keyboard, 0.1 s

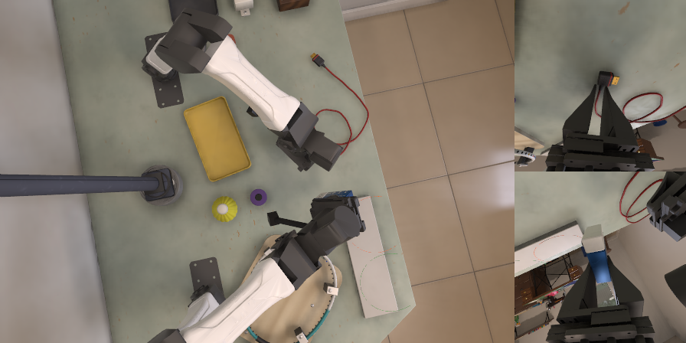R 177 859 16, 60 67 43, -31 -30 90, 24. L 89 962 176, 17 98 -4, 70 -10 71, 14. Camera 976, 1 100 10, 100 -1 0

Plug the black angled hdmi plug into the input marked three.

R> x10 L> a1 s1 x9
